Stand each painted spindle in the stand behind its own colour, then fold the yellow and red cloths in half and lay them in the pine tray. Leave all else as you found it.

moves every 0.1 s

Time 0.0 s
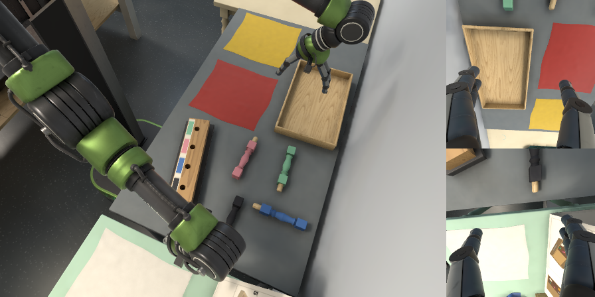C561 R482684282500600500591500459126t500425646i512574647m488574647e435599328 L561667407500600500409500541126t500575645i512426647m488426647e504581435

R499499501t500501500i500499500m500499500 L497498502t500499500i500501500m500501500
R500498501500498498500t500509500i500491500m500491500 L497499499499502500500t500491500i500509500m500509500
R501498501500495496500t500512500i500488500m500488500 L497500495497506499500t500488500i500512500m500512500
R503494503500489491500t500511500i500489500m500489500 L495500487493515499500t500489500i500511500m500511500
R504487505499482486500t500510499i500490499m500490499 L491500479490524499500t500489500i500511500m500511500
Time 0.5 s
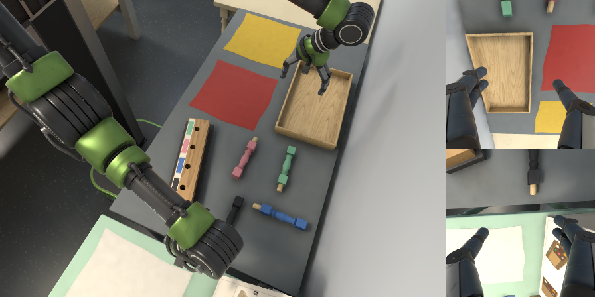C561 R483683282506600501594494466106t500438646i512561647m488561647e433601329 L561668404500600495413502550107t500563646i512439647m488439647e503581434

R504476508498475482500t500511500i500489500m500489500 L486499471487533499500t500489500i500511500m500511500
R503465510497471479500t500511500i500489500m500489500 L483499465485539499500t500489500i500511500m500511500
R502455512494469478500t500512500i500488500m500488500 L480498462485544498500t500489500i500511500m500511500
R501448514492469477500t500511500i500489500m500489500 L479497461485545497500t500489500i500511500m500511500
R500444515489468478500t500511500i500489500m500489500 L478495461486546496500t500489500i500511500m500511500
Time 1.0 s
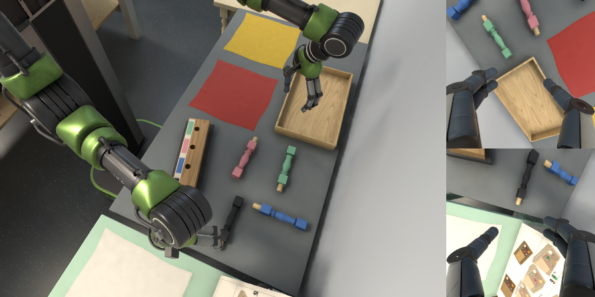C561 R485667286536593503593464507071t500455646i512544647m488544647e418614341 L554667388494597476455519587073t500545646i512456647m488456647e495589431

R499441516485469478500t500512500i500488500m500488500 L477495462487547495500t500489500i500511500m500511500
R498440516482469479500t500512500i500488500m500488500 L477493463489547493500t500489500i500512500m500512500
R497439517479470480500t500504499i500497499m500497499 L476492464490548492500t500496499i500503499m500503499
R496439517477471482500t500516496i500487497m500487497 L475491464492548490500t500484497i500513498m500513498
R495441517476472483500t500504499i500497499m500497499 L474490465493548489500t500497500i500502500m500502500
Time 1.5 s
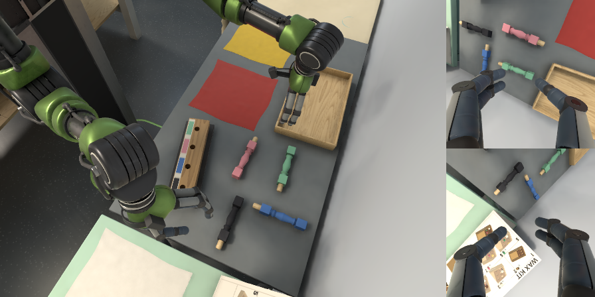C561 R485645292558581501570450551046t500468645i512532646m488532646e404621354 L545665373485594470516533593048t500533645i512467646m488467646e484597428

R495446516476476485500t500516496i500488498m500488498 L474489466494548488500t500485496i500512498m500512498
R495453514479480488500t500496502i500502502m500502502 L474489467496548487500t500503501i500499501m500499501
R496464512483485491500 L474488469498548485500
R497474509488490494500 L474488470499548484500i500496501m500496501
R498485506493494496500i500502500m500502500 L474488471500548483500
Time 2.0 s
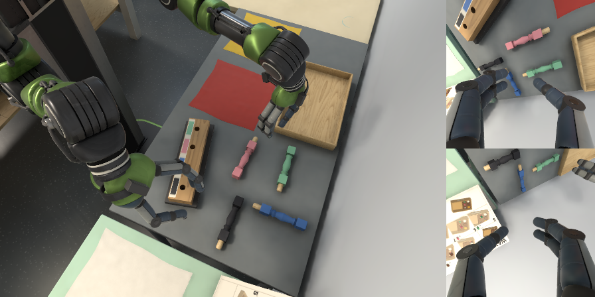C561 R484625297571570497543460581041t500470645i512529647m488529647e395623362 L534660358484596478582525552042t500530645i512471647m488471647e472603426

R499492503 L475488472501546482500
L477488475502541482500
L480490480502535484500
L484492485502527487500
L489494490501519491500
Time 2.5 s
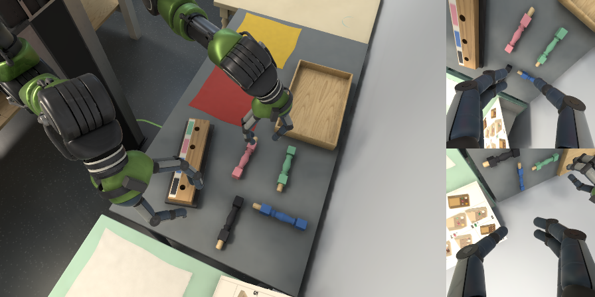C561 R484624297572569497541461583042t500470646i512529647m488529647e394623362 L526656349496599486600505505043t500531645i512470647m488470647e462608427

L494496495501511494500
hold
hold
L499499501
hold
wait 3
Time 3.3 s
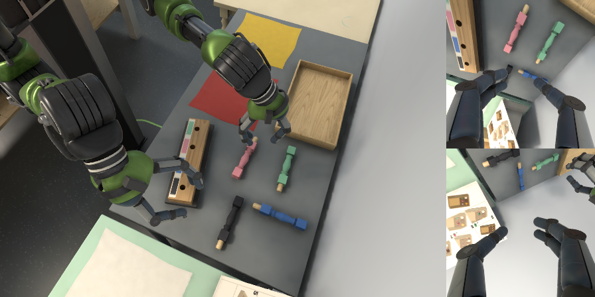C561 R484624297572569497541461582042t500470646i512529647m488529647e394623362 L525655347500599487600499495043t500531645i512470647m488470647e460609427

R499498503 L499499503
hold
hold
hold
hold
B501501495
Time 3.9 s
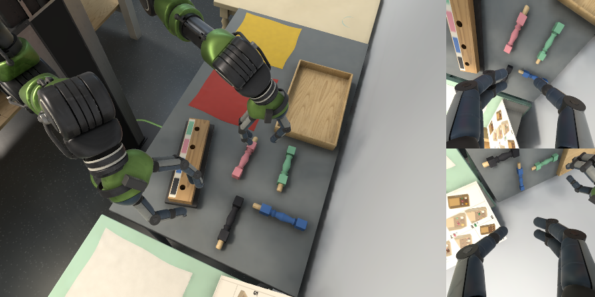C561 R483624298572569497541461582042t500470646i512529647m488529647e394623362 L525655347500599487600499495043t500531645i512470647m488470647e460609427

B504504482
B508509465
B511513451
B514515440
B516516434
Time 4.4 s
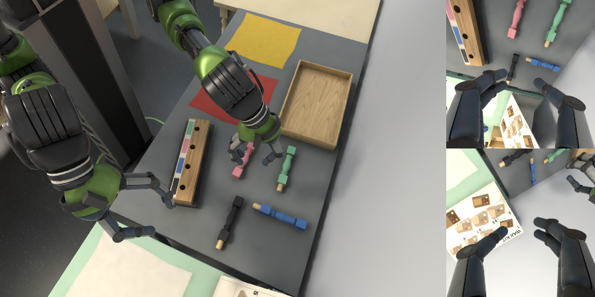C561 R471624289571569487552461576042t500470646i512529647m488529647e391623365 L519655332498599487598499481043t500531645i512470647m488470647e465609420

B516516433
B514515438
B512512448
L498498502 B509509462
B505505478
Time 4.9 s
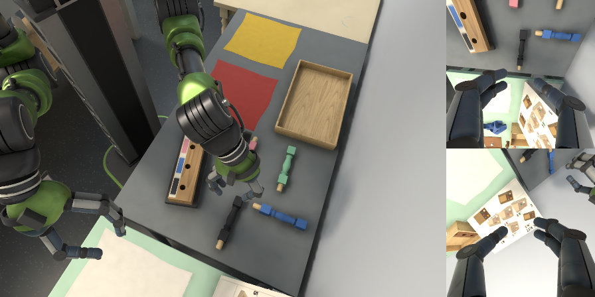C561 R450624278567569472567461563042t500470646i512529647m488529647e388623370 L506655310495599488592500461043t500531645i512470647m488470647e472609409

hold
hold
hold
hold
hold
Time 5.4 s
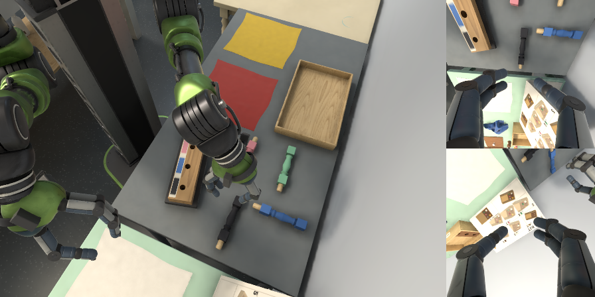C561 R449624278567569472567461563042t500470646i512529647m488529647e388623370 L505655310495599488592499460043t500531645i512470647m488470647e472609408

hold
R500502502e500503499 L500502502e500502499
R500507502e500508499 L500507502e500508499
R499514502e500516499 L499514502e500515499
R500521502e501522499 L499522501e500521499
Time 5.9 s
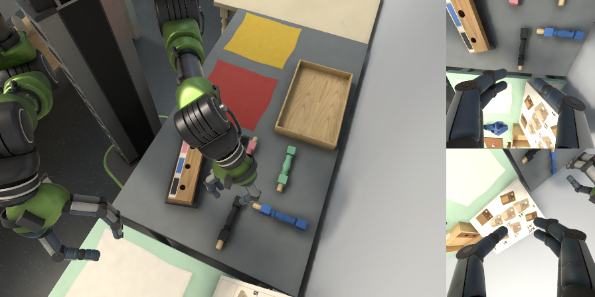C561 R449626278566569472567461563042t500470646i512529647m488529647e388625370 L505657310495599488592499460043t500531645i512470647m488470647e472611408

R500528501e500526500 L500528501e500525499
R500532501e499527502 L500532501e500527499
R500531501e499527501 L500530501e500527500
R500528502e500527500 L500528502e500527500
R500526502e501527499 L500526502e500527499
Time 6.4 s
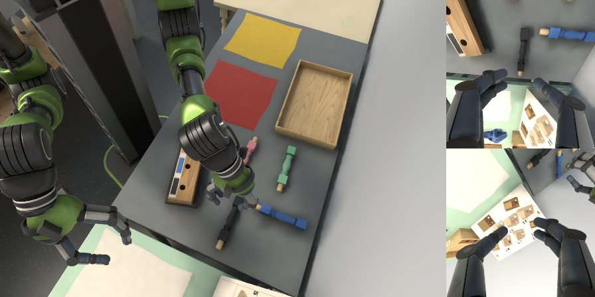C561 R449639278567569472567461563042t500470646i512529647m488529647e387636371 L505670310495599488592500460043t500531645i512470647m488470647e472622408

R500526502e501527499 L500526502e501527499
R500526502e501527499 L500526501e501526499
R500527501e500527499 L500527501e501526499
R500527501e500527499 L500527501e501526499
R499526501e500527499 L500526502e500526499
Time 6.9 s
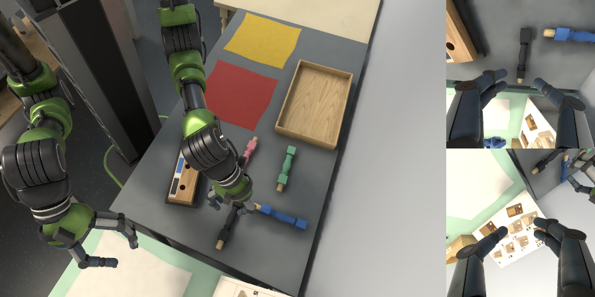C561 R449652278566569472567461563042t500470646i512529647m488529647e387647371 L505683310495599488592500460043t500531645i512470647m488470647e472634408

R499525502e501527499 L500525502e500526499
R500524502e501527499 L500524502e501526499
R500524502e501527498 L500525501e501526499
R500526501e501527499 L500526501e501526499
R500526501e501527499 L500526501e500526499
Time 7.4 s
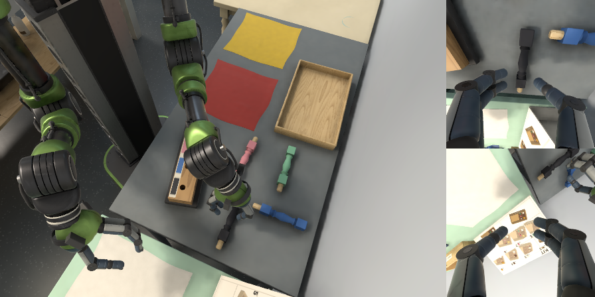C561 R449661278566569472567461563042t500470646i512529647m488529647e387659371 L505693310495599488592500460043t500531645i512470647m488470647e472645408

R500525501e501527498 L500524501e500526499
R500520502e502527496 L500520501e501526499
R500513502e502520496 L500514501e501520499
hold
R500501501
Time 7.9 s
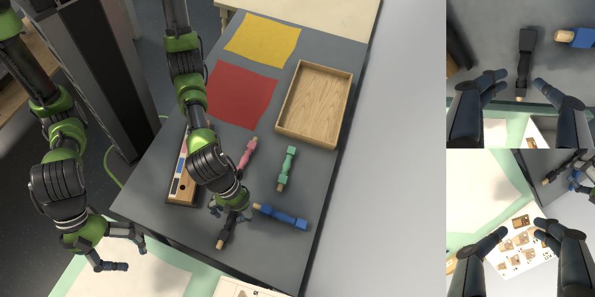C561 R449669278566569472567461563042t500470646i512529647m488529647e388668370 L505701310495599488592499460043t500531645i512470647m488470647e472655408

hold
hold
L501501502
L503504502500501500500
L503508502
L502512501
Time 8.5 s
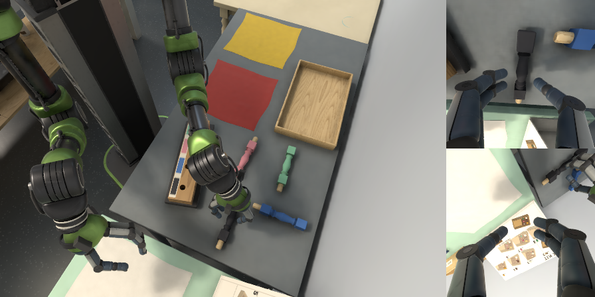C561 R449670278566569472567461563042t500470646i512529647m488529647e388668370 L506702310495599488592500460043t500531645i512470647m488470647e473655408

L501516501
L501518501t500496500i500504500m500504500
L500517502t500495500i500505500m500505500
L500513501t500495500i500505500m500505500
Lt500495500i500505500m500505500
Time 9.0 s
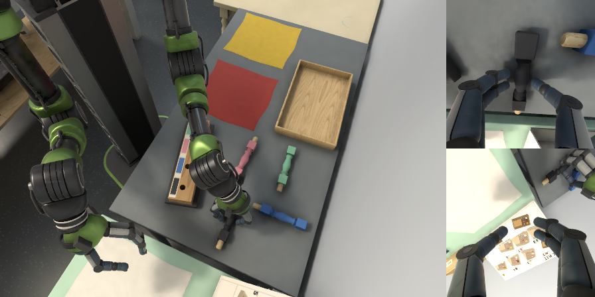C561 R449670278566569472567461563042t500470646i512529647m488529647e388668370 L506709310495599488591500460033t500526645i512475647m488475647e473655408

L500503501t500495500i500505500m500505500
Lt500495500i500505500m500505500
Lt500495500i500505500m500505500
Lt500495500i500505500m500505500
Lt500495500i500505500m500505500
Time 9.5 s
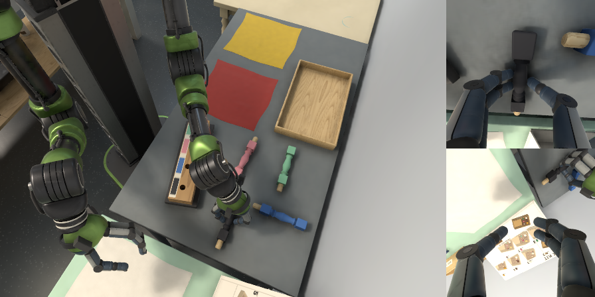C561 R449670278566569472567461563042t500470646i512529647m488529647e388668370 L506709310495599488591500460021t500519646i512481647m488482647e473655408

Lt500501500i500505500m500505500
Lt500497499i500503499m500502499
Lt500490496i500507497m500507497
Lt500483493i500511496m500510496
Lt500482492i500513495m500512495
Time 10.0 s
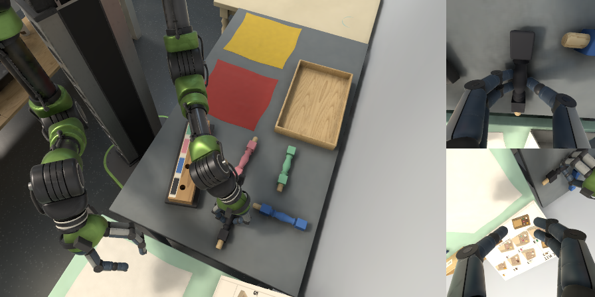C561 R449670278566569472567461563042t500470646i512529647m488529647e388668370 L506710310495599488591500460017t500517645i512482646m488483646e473655408

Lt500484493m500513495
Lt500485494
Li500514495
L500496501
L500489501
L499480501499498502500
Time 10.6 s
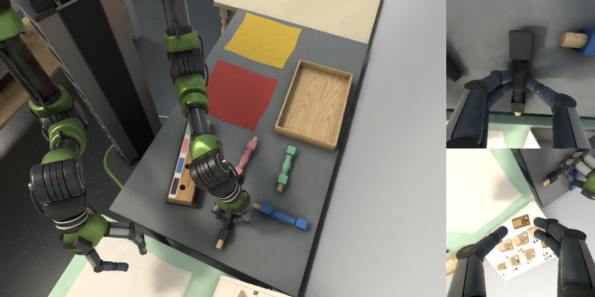C561 R449670278566569472567461563042t500470646i512529647m488529647e388668370 L506709310495599488591500460016t500516644i512482646m488483646e473655408

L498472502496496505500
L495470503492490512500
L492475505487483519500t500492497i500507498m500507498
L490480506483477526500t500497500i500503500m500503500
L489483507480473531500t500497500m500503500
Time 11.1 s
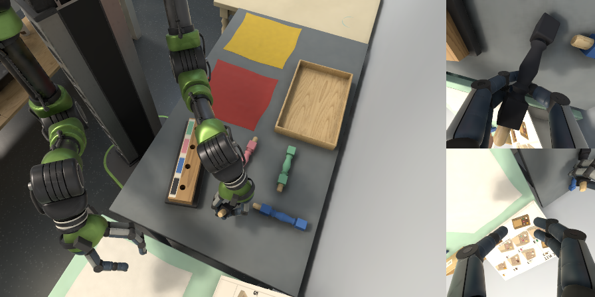C561 R449670278567569472567461563042t500470646i512529647m488529647e388668370 L503698311477593470596516478000t500503640i512494643m488494643e474657412

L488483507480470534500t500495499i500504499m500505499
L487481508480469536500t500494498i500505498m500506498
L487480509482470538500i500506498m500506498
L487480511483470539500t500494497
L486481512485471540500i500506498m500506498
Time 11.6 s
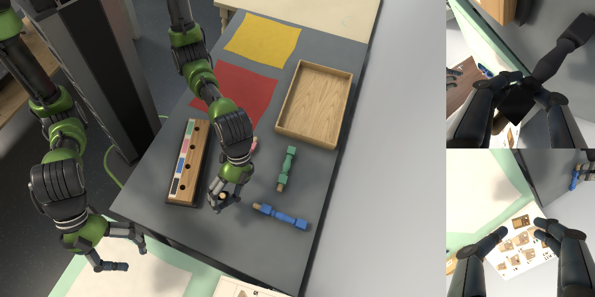C561 R449670278567569472567461563042t500470646i512529647m488529647e388668370 L497689313458561433578562508000t500502641i512495643m488495644e474663426

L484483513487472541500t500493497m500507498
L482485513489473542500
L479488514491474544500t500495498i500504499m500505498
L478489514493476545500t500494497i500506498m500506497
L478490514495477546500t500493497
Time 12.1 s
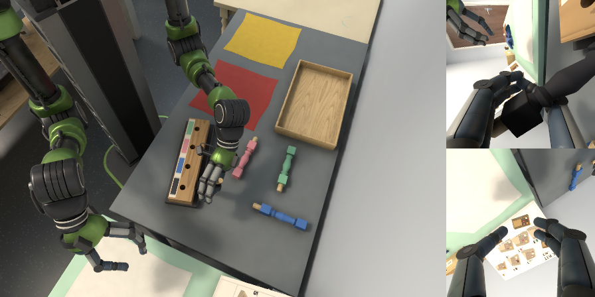C561 R449670278566569472567461563042t500470646i512529647m488529647e388668370 L489683318463523410522596516000t500502641i512496644m488496644e469667440

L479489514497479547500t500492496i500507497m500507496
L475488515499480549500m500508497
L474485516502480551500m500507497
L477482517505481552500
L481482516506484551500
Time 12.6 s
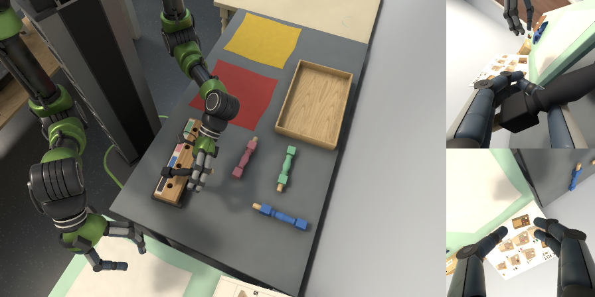C561 R448669278567569472567461563042t500470646i512529647m488529647e388668370 L480676323482504402452587512000t500502641i512496644m488496644e463668453

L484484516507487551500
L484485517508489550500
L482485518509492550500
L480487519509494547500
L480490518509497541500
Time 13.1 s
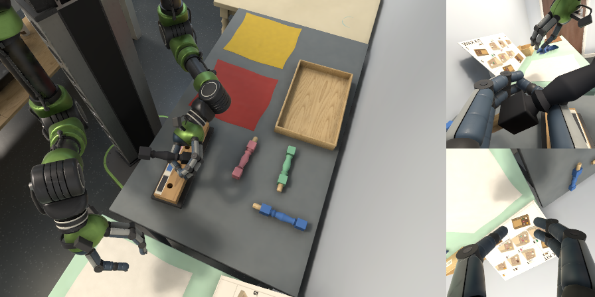C561 R449670278566569472567461563042t500470646i512529647m488529647e388668370 L474671329493507400408538509000t500502641i512496644m488496644e459668462

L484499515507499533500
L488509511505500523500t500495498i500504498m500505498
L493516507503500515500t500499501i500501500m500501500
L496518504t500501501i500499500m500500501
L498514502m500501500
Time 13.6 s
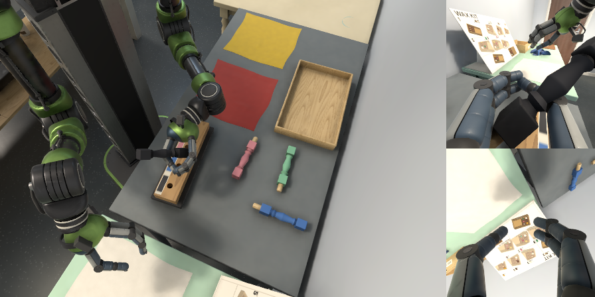C561 R449670278566569472567461563042t500470646i512529647m488529647e388668370 L470675333491512401401504510000t500503642i512495644m488495645e457668466

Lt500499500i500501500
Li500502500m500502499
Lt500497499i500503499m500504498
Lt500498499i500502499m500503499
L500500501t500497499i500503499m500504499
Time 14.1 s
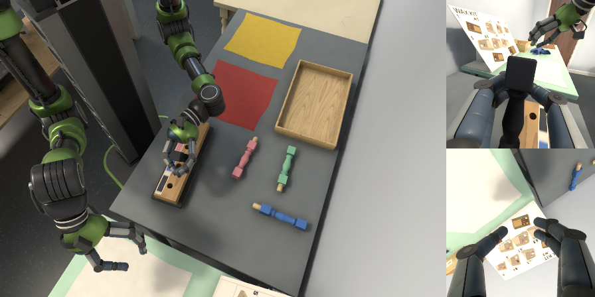C561 R449670278566569472567461563042t500470646i512529647m488529647e388668370 L469676333491512401401504510000t500503642i512495645m488495645e457668466

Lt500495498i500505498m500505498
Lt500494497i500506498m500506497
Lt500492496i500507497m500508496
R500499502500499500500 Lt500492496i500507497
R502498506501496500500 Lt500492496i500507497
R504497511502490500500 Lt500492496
